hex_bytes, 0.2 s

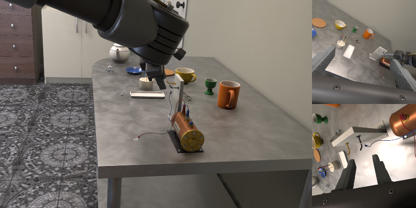R 47 339 1050, 30 79 54, 2 56 -83, 34. L -332 89 1272, 91 40 12, 26 -30 -92, 110. Camera 1298, 3 37 93, 100 -8 0

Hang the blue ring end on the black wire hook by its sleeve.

8258036A6800800800B08800800800800800800000
